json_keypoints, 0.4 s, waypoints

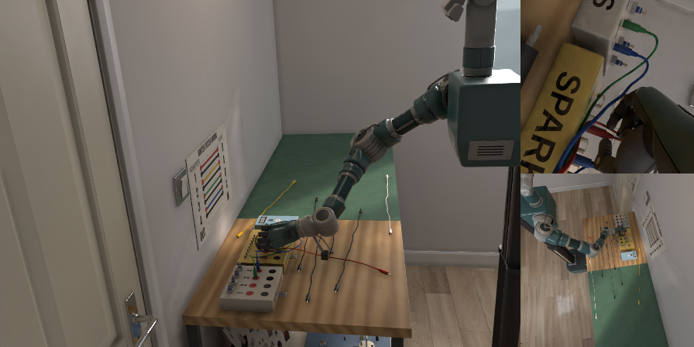R 667 -33 74, 77 -52 -36, 57 82 4, 5, tips 17 33 107, 18 62 108, 7 43 74, -10 40 66, -21 39 59. Base. Camera 318 1413 851, 21 -91 -34, -98 -20 -8
{"arm": {"points": [574.2, 29.9, 116.2, 659.9, -43.2, 73.0, 674.1, -22.9, 74.0], "thumb": [17.4, 32.8, 106.6], "index": [17.9, 61.8, 107.5], "middle": [6.7, 43.4, 73.6], "ring": [-9.6, 40.4, 65.8], "little": [-21.5, 39.1, 58.8]}, "base": [0.0, 0.0, 0.000]}

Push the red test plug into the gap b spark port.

{"arm": {"points": [574.9, 28.3, 122.5, 660.3, -45.2, 79.1, 674.5, -24.9, 79.9], "thumb": [17.4, 33.9, 106.4], "index": [18.0, 59.3, 107.6], "middle": [5.7, 43.3, 74.1], "ring": [-9.6, 40.6, 66.2], "little": [-21.3, 39.3, 60.1]}, "base": [-0.1, -0.7, 0.000]}
